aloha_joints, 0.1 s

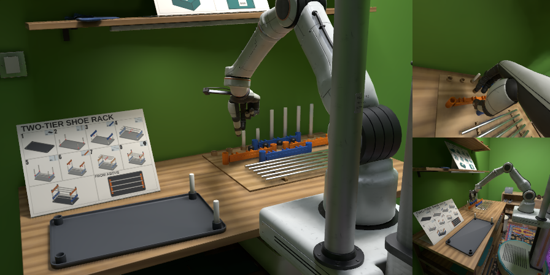R joints 1 36 91 -78 30 84, 812 -101 154, 16 -11 -98, 81 -56 20, 29, tips 21 41 177, 33 92 178, 9 92 178, -14 57 94, -30 56 85. Torso joints 544. Base. Camera -597 639 602, 88 -37 -29, -40 -91 -4
[0.025, 0.630, 1.592, -1.356, 0.526, 1.463, 0.21, 0.021, 0.041, 0.177, 0.033, 0.092, 0.178, 0.009, 0.092, 0.178, -0.014, 0.057, 0.094, -0.030, 0.056, 0.085, 0.544, 0.000, 0.000, 0.000]

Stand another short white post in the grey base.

[0.079, 0.744, 1.419, -1.282, 0.477, 1.348, 0.22, 0.022, 0.042, 0.177, 0.033, 0.091, 0.178, 0.009, 0.092, 0.178, -0.014, 0.057, 0.094, -0.030, 0.056, 0.085, 0.544, 0.000, 0.000, 0.000]
